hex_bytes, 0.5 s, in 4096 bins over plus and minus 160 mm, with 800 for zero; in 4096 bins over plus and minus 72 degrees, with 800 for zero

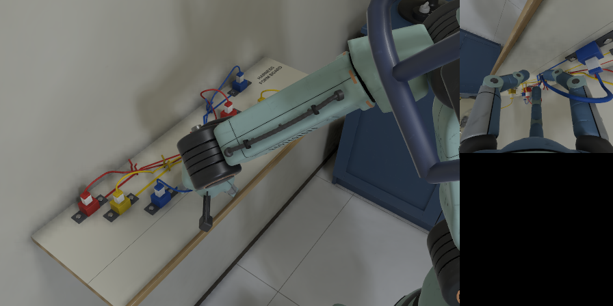R -40 677 616, -5 81 58, -85 -35 41, 28, tips 0 -22 146, 19 11 147, -19 11 147. Base. Camera 728, 0 70 71, 100 0 0

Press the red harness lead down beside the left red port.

7CA8207D8804806800CCB800800800800800800800800800800800800
